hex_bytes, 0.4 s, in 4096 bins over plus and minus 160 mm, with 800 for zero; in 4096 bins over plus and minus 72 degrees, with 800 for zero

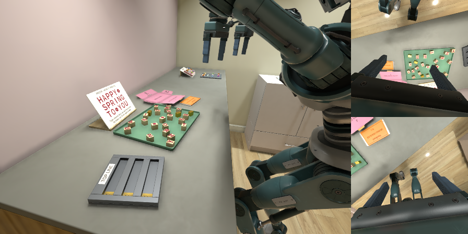R 335 61 919, 0 100 0, 64 0 77, 110. L 152 69 684, 0 100 0, -64 0 -77, 110. Base. Camera 338, 1 43 90, 100 -3 0

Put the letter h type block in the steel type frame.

8008008008008008000007E79178B4800800800000800800800
